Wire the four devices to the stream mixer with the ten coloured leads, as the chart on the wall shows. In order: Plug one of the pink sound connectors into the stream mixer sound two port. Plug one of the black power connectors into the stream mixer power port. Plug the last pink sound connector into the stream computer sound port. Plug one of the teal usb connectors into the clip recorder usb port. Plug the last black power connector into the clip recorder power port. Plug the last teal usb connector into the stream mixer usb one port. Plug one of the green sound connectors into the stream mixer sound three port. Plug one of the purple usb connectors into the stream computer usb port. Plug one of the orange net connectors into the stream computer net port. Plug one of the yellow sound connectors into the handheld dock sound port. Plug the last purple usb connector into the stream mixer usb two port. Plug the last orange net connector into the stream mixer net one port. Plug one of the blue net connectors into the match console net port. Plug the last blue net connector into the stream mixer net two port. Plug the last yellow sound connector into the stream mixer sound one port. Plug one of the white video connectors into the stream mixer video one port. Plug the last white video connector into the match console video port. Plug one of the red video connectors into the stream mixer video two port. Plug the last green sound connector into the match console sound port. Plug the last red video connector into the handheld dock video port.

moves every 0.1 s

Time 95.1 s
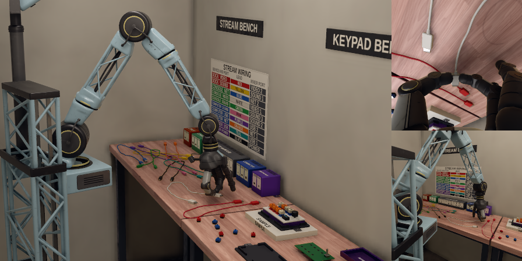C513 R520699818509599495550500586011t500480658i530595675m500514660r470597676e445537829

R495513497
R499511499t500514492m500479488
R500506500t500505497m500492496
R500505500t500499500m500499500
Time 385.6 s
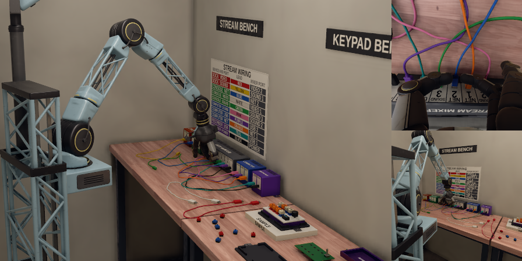C513 R519696932519598511461497592015t500479658i530608670m500517661r470607670e429548890

R497501500498500502500i500516489r500517489
R497500500498500503500i500512491r500512491
R497500500i500507494r500508493
R498500500499500502500i500505496
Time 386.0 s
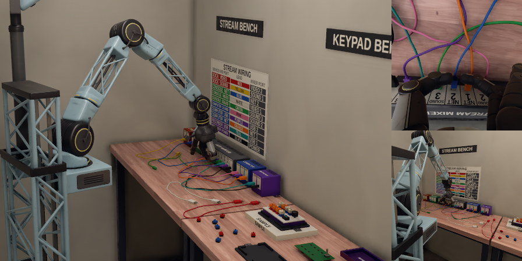C513 R517696932516598509461498592014t500480658i530622659m500517661r470622659e429548891

hold
hold
R500500499t500502500i500501499m500498500r500501499
Rt500505500m500494500
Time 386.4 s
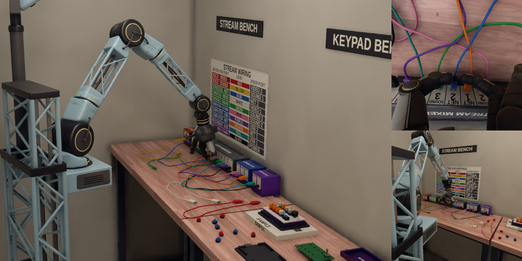C513 R517696932515598509461498592012t500481658i530624657m500516661r470624657e429549891

hold
Rt500505500m500494500
Rt500504500m500494500
Rt500504500m500494500
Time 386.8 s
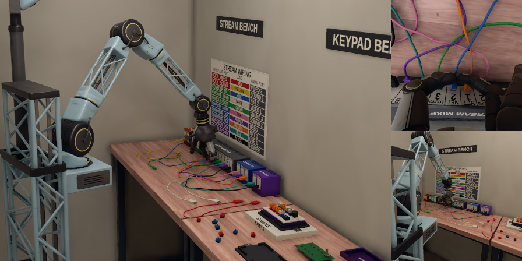C513 R517696932515598509461498592000t500486658i530625657m500509661r470624657e429549891

R501500500t500504500m500497500
R503500501t500504499m500495499
R504500502t500505500m500495499
R506500502
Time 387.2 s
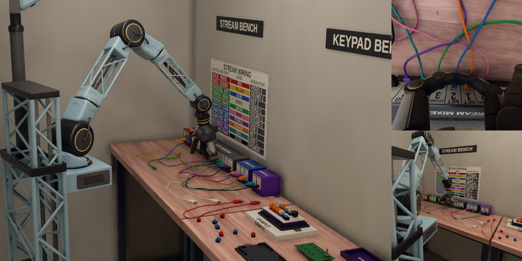C513 R518696932515599508461498592000t500489659i530625657m500508662r470624657e430549891

R507500502t500505499
R509501503t500506499m500495498
R510501505t500503499m500498498
R511501506t500500499m500498497
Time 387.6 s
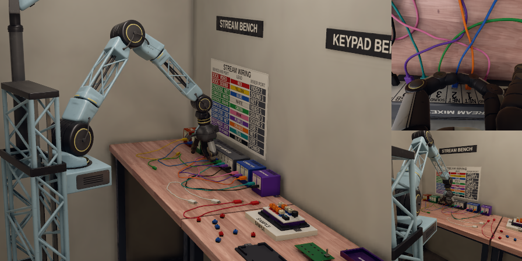C513 R519695933515599508461498592000t500490659i530625657m500509662r470624657e430550891

R512501506t500501498i500499501m500496496r500499501
R510502504t500504497i500494505m500491494r500494505
Ri500493506r500493506
Rt500504498i500493506r500492506
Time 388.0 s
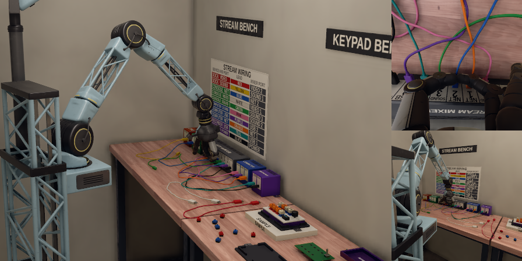C513 R520696933515599508461498592000t500490656i530619662m500508660r470619661e431550892

R508501505i500492506m500490496r500492506
Ri500492506r500492506
Ri500492506r500492505
Rt500505499i500492505r500492505
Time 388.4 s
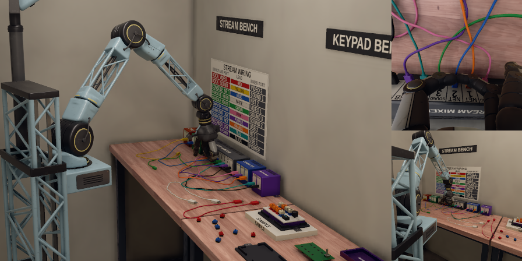C513 R520696933515599508461498592000t500489656i530611668m500507660r470609668e431550892

Rt500506499i500493504m500490495r500492505
Ri500497502r500493504
R506501504t500503500i500505497m500495497r500501499
R504501503t500497501i500513491m500503499r500514491
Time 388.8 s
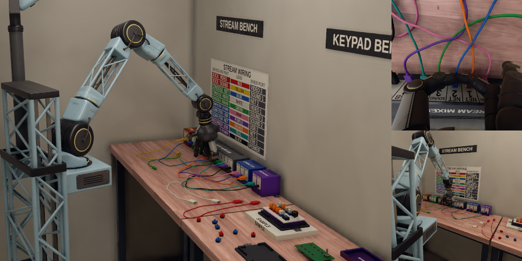C513 R520695933515599508461498592000t500489657i530609670m500507661r470604671e431550892

R502501502t500493501i500516488m500508500r500520487
R500501500t500493501i500514489m500508500r500517487
R498500499t500492501m500506500
R497498497t500494502
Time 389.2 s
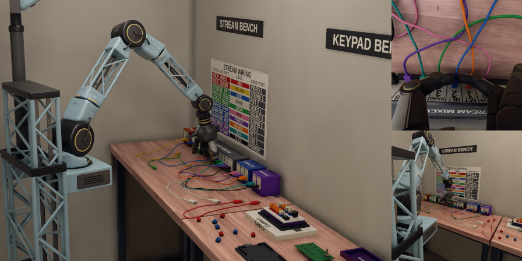C513 R519696933515598509461498592010t500482657i530624658m500515660r470623658e430549891

R496493498t500498501
R497488499m500501500
R497486504499500503500t500497500m500504500
R495487509497500506500m500505500
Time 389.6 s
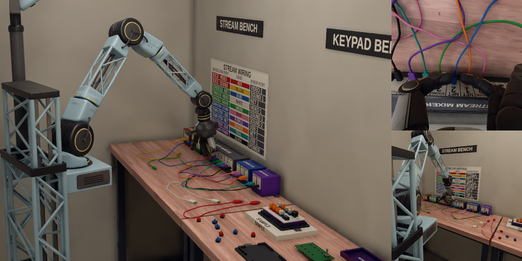C513 R518691933513599508461498592015t500480658i530624657m500518660r470624656e429547890

R489491518494497509500m500504500
R482494527493493510500t500498500
R475496538495486508500
R469498545497480504500e493509516
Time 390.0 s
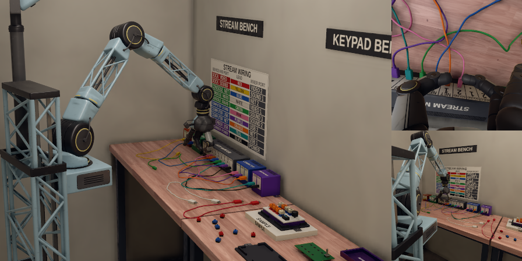C513 R510688946501600501448500586020t500478658i530624657m500521660r470624656e429551895

R466499549499477501500e489506515
R465500549500476500500e489506514
R466500548500476501500e491506513
R466500548500476500500e491508514
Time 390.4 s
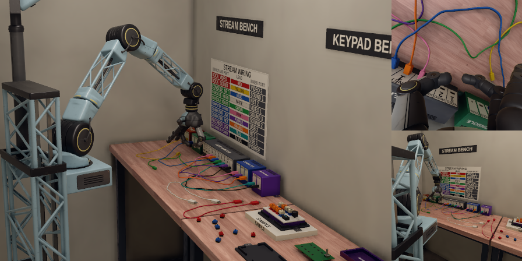C513 R496688966500600500422500563020t500477658i530624657m500521660r470624656e424554901

R466502549501476500500e492509515
R467505547501478500500
R472512540500483500500
R477519532500489500500
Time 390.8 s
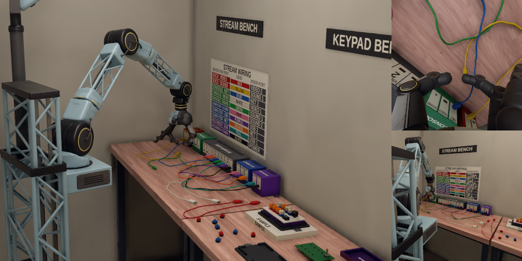C513 R483692984500600499408500539020t500477658i530624657m500521660r470624656e421558908

R485520521
R492516512
R496509505501500500500
hold
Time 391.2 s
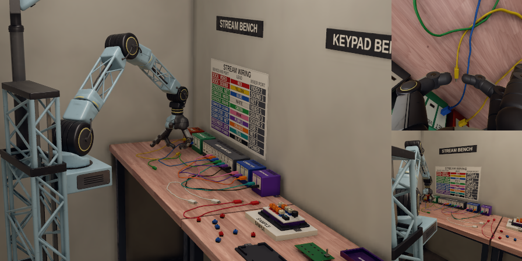C513 R480698989500600500407500536020t500477658i530624657m500521660r470624656e421563912

hold
hold
hold
R500501499502500500500
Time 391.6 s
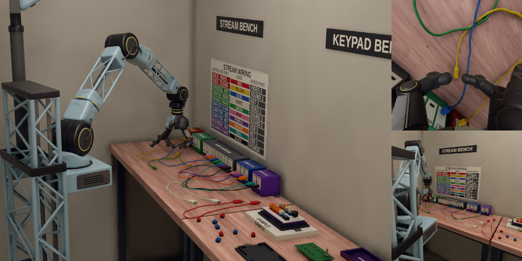C513 R480697989500600500407500536020t500477658i530624657m500521660r470624656e421563912

R500502498505500500500
R500503497508500500500
R500504497510500499500
R499506496511500499500
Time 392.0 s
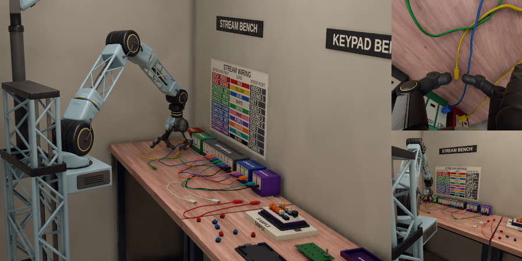C513 R480699988501599512407496536020t500477658i530624657m500521660r470624656e423560908

R498506496512499499500
R500505496511499499500
R500505496509500499500
R500508498506500500500
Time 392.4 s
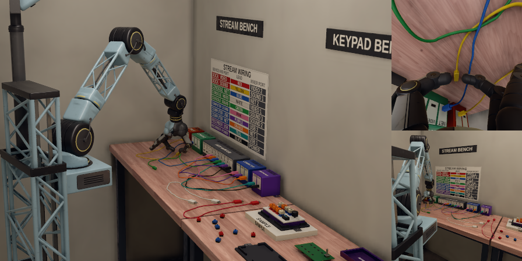C513 R479702987502597526407493535020t500477658i530624657m500521660r470624656e427556901

R499511499
R501509500
hold
R500499500
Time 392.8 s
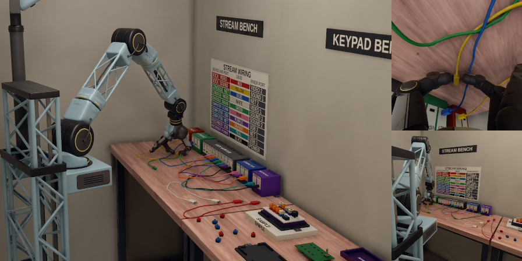C513 R479704987502596527406492535020t500477658i530624657m500521660r470624656e430557901

Rt500503500m500498500
Rt500506500m500495500
Rm500495500
Rm500495500
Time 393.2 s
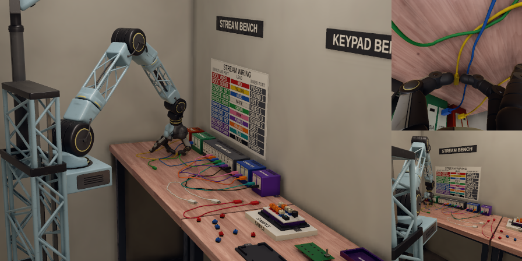C513 R479704987502596527406492535011t500482658i530624657m500516660r470624656e430557901

Rt500503500m500495500
Rt500503500m500495500
Rt500504500m500495500
Rt500502498m500494497r500500501
R500499500t500503498i500498501m500494497r500499502
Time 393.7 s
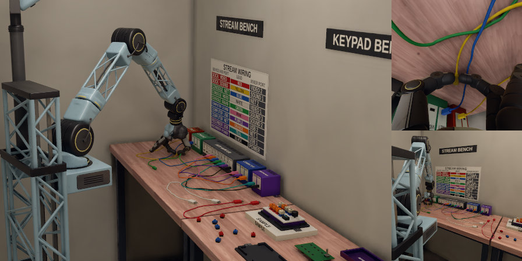C513 R479704987502596527406492535005t500484659i530624657m500513661r470625656e430556900

R500493500i500497502m500493497r500496504e494496499
R500485500t500504498i500497502m500494497e492493497
R499478500i500495504m500493497r500496503e491490493
R500476499t500505497m500492496r500496503e491489492
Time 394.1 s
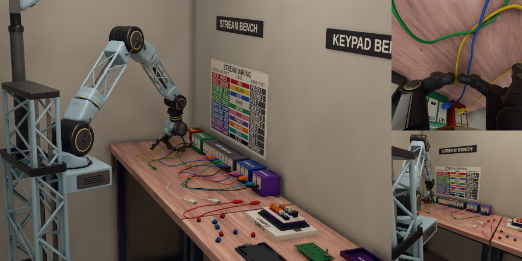C513 R479699987502596527406492534004t500484658i530620660m500512661r470621660e427554899

R501478500i500495504m500491495r500496503
R500483500t500506497i500495504r500494504
R500491500t500507496m500490494r500495504
hold
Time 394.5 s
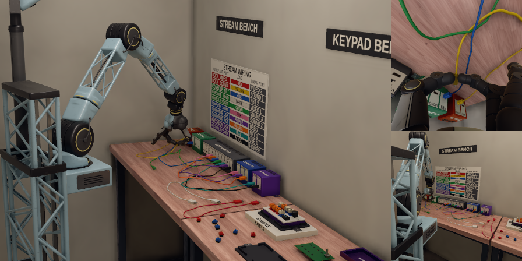C513 R479692987502596527406492535004t500484659i530614665m500512661r470615665e425551897

Ri500497502m500488493r500497502
hold
R500499499t500508495i500497502m500487492r500497502
R503497496500500498500
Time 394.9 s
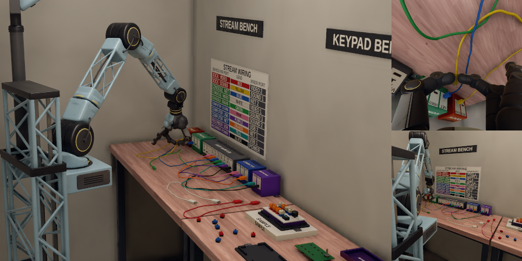C513 R479692987502596527406492535004t500484659i530611667m500512661r470611667e425551897

R507494490499502496500t500509494i500497502m500485491r500497502
R513492479498509495500t500510494i500496503r500496503
R519492470498518495500t500509495i500493504m500486492r500493504
R523495460498527497500t500510494i500492505m500485491r500492505
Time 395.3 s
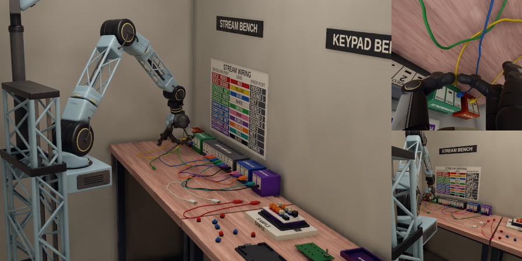C513 R485689977512596523413499550004t500484659i530606671m500512661r470606671e420547895

R524498454499535499500t500511493i500493504m500483489r500493504e474492503
R525500452499539500500t500512493i500494503m500482489r500494503e474496507
R526502455499538500500m500481488e479501511
R528508467499530500500t500513492m500480488e491508515
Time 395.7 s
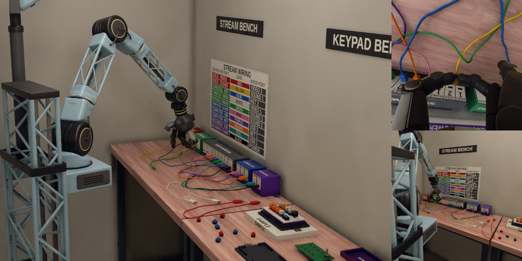C513 R496689958522597514450499587004t500484659i530599674m500512661r470599674e411545896

R529513481499521500500i500501499m500480487r500501499
R524514494499511499500t500514491i500502499m500479487r500502499
R516511501m500478486
R508506502
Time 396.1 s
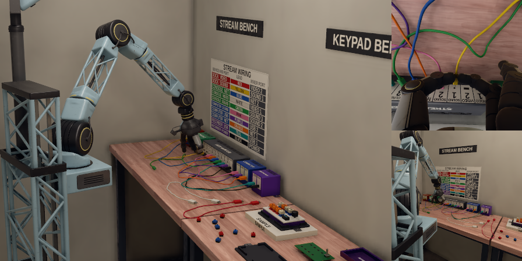C513 R505694956524597509463500593004t500484659i530601673m500512661r470601673e413550902

Ri500498501m500479487r500498501
Rt500510493i500494503m500484490r500494503
Rt500509494m500486492
hold
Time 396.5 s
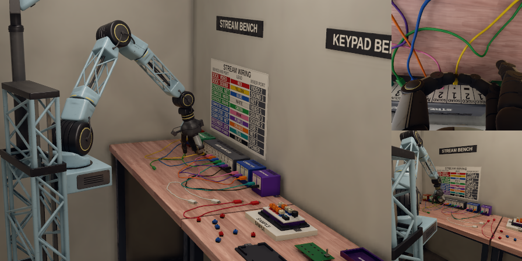C513 R505694956525596509463500593004t500484659i530596676m500512661r470596676e414551903

hold
R503500501
R507500502
R508501502499500500500
R506501502
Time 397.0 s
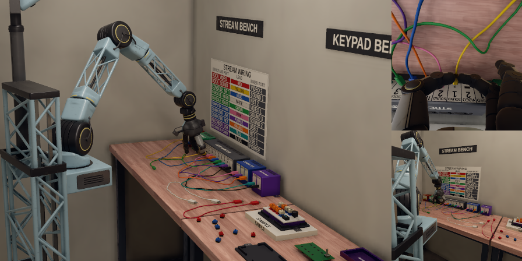C513 R507694956525596509463501593004t500484659i530595676m500512661r470595676e415552904

R504501502
R504501501
R503501500
R503501501
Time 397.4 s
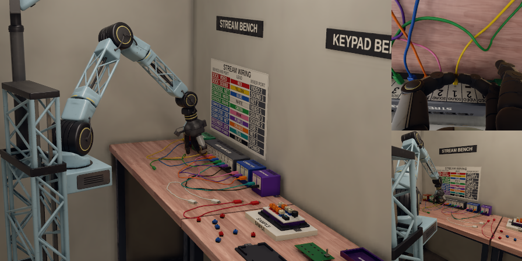C513 R509695957525597509463501593004t500484659i530595676m500512661r470595676e416553904

R503500501
R504500501
R504499501
R504500501
